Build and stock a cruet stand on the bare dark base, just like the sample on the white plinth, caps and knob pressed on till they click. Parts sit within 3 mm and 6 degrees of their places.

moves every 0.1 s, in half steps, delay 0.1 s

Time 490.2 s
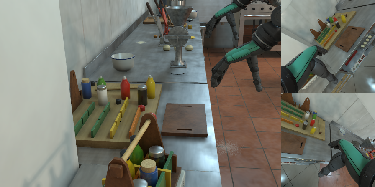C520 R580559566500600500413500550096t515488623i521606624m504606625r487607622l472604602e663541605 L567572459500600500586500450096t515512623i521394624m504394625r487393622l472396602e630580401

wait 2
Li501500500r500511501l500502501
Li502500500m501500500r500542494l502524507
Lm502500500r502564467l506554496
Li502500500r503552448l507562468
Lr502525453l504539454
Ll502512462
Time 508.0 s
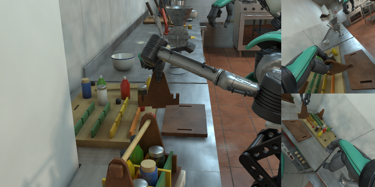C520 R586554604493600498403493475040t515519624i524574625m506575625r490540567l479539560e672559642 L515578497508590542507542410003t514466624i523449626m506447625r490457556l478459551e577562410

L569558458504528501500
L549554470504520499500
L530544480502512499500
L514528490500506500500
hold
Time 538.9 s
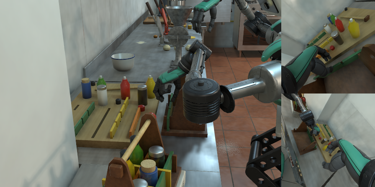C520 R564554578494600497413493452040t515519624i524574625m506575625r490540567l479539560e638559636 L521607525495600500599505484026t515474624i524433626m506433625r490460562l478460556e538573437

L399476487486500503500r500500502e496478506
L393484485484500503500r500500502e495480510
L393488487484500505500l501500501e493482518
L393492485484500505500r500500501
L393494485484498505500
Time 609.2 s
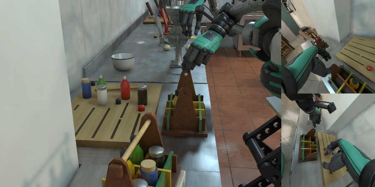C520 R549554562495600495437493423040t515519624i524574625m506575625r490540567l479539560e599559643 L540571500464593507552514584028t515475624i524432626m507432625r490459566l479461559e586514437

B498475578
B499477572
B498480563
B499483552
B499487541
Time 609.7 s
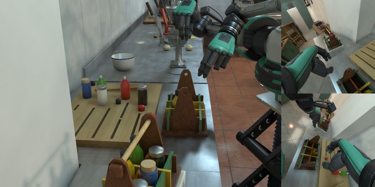C520 R542554548497600494458493409040t515519624i524574625m506575625r490540567l479539560e570559639 L549571486463593497530514594028t515475624i524432626m507432625r490459566l479461559e611514437

B499491528
B499495515
hold
hold
hold
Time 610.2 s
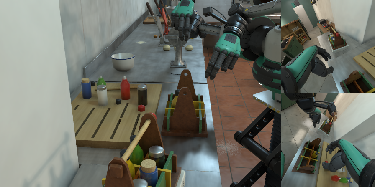C520 R541554544497600493464493407040t515519624i524574625m506575625r490540567l479539560e560559636 L552571483463593495523514596028t515475624i524432626m507432625r490459566l479461559e619514439

hold
R501500498498500496500
R502498491494502491500
R503498482488506483500
R505498474482508474500
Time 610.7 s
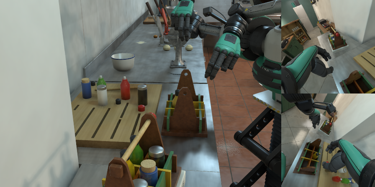C520 R542554543501600491463492407040t515519624i524574625m506575625r490540567l479539560e560559636 L552571483463593495523514596028t515475624i524432626m507432625r490459566l479461559e619514439

R504496468478512463500e498508499
R502490461472514454500e498508499
R500484454468520443500e498508499
R494478452464524432500e498512499
R485472451462526421500e497518498
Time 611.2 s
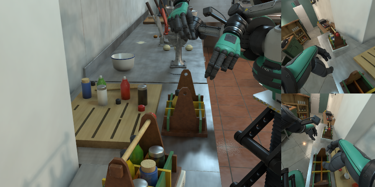C520 R544551533535588467448489415040t515519624i524574625m506575625r490540567l479539560e559561635 L552571483463593495523514596028t515475624i524432626m507432625r490459566l479461559e619514439

R469464451460530411500e497522498
R450456454457536399500e495524494
R425454460455540388500e496526495
R396458471454542379500e498528496
R367468486451544370500e498528496
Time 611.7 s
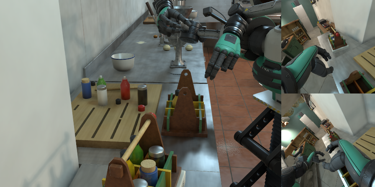C520 R533538520568520430427517434040t515519624i524574625m506575625r490540567l479539560e558566634 L552571483463593495523514596028t515475624i524432626m507432625r490459566l479461559e619514439

R339482503449546360500e500528497
R321488517440542351500
R319486525432534349500
R328490530424526349500
R336510533419522350500
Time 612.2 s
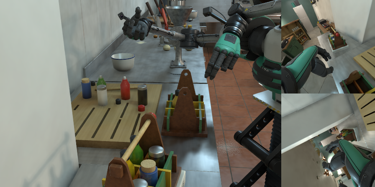C520 R489530523503428431460562433040t515519624i524574625m506575625r490540567l479539560e556574630 L552571483463593495523514596028t515475624i524432626m507432625r490459566l479461559e619514439

R346538536418518354500
R364550537420516368500
R387540532425512387500
R413530522431510402500e480508454
R434532507437506409500e481510453
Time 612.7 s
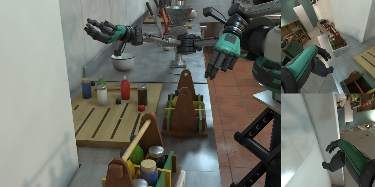C520 R451539533416449485504521402040t515519624i524574625m506575625r490540567l479539560e551578621 L552571483463593495523514596028t515475624i524432626m507432625r490459566l479461559e619514439

R450546490441498407500e480510450
R467554474442492408500e482508451
R488556460447488409500e485506451
R502556454452484411500e486504452
R510550454457480414500e488500450
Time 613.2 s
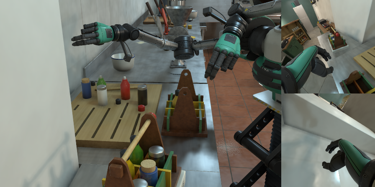C520 R441555529403521490503468405040t515519624i524574625m506575625r490540567l479539560e547580609 L552571483463593495523514596028t515475624i524432626m507432625r490459566l479461559e619514439

R517540458464476419500e488496450
R530526457466470426500e488492453
R543518457470462434500e491490456
R545514474485460448500e492484461
R534518508509462474500e493472480
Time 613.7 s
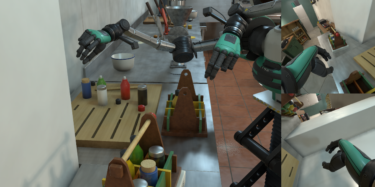C520 R450565517440567456495442419040t515519624i524574625m506575625r490540567l479539560e544579598 L552571483463593495523514596028t515475624i524432626m507432625r490459566l479461559e619514439

R517530551536466500500
R505532579547470514500
R501530591548472516500
R503524588542474514500
R506516580536476512500
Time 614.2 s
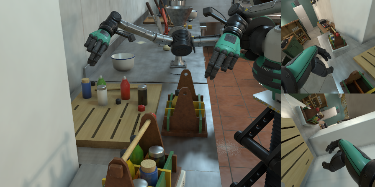C520 R453573532450579464520469407040t515519624i524574625m506575625r490540567l479539560e543571597 L552571483463593495523514596028t515475624i524432626m507432625r490459566l479461559e619514439

R509512570530478510500
R508508562522482507500
R508506549518484503500
R506502538513488503500
R505500524509492502500
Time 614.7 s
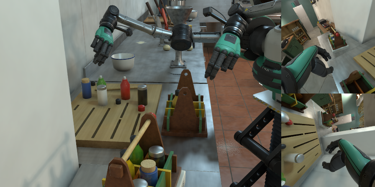C520 R455575548450582472537491408040t515519624i524574625m506575625r490540567l479539560e543565600 L552571483463593495523514596028t515475624i524432626m507432625r490459566l479461559e619514439

R503500512
R502500504503498500500
R502500501
hold
hold
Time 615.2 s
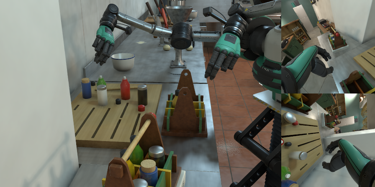C520 R456576550450582473540494408040t515519624i524574625m506575625r490540567l479539560e543564600 L552571483463593495523514596028t515475624i524432626m507432625r490459566l479461559e619514439

R503490502t500498500i500503500m500502500 L499486494498506499500t500502500i500498499m500498500
R504490505t500492500i500508500m500508500 L499476489498514499500t500506500i500494499m500493500
R507520508500502500500t500491500i500509500m500509500 L497474480496524499500i500494500
R508564506e508546536 L498482473494532498500
R506592505 L494488468492538497500
R504592505 L493492467492540497500
